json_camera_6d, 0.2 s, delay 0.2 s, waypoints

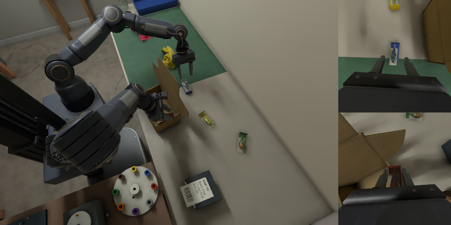R 0 9 771, 59 33 73, 11 87 -48, 39. L 93 -212 931, 17 78 60, -95 30 -11, 54. Base. Camera 820, -4 -47 -88
{"right": {"position": [0.000, 0.009, 0.771], "rotation": [0.797, -0.367, -0.481, 0.109, 0.869, -0.483], "gripper": 0.039}, "left": {"position": [0.093, -0.212, 0.931], "rotation": [0.265, 0.554, -0.789, -0.948, 0.298, -0.110], "gripper": 0.054}, "base": [0.000, 0.000, 0.000]}

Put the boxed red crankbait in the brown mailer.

{"right": {"position": [-0.045, -0.067, 0.825], "rotation": [0.726, -0.579, -0.372, 0.404, 0.796, -0.452], "gripper": 0.036}, "left": {"position": [0.093, -0.213, 0.932], "rotation": [0.267, 0.554, -0.789, -0.947, 0.301, -0.109], "gripper": 0.054}, "base": [0.000, 0.000, 0.000]}
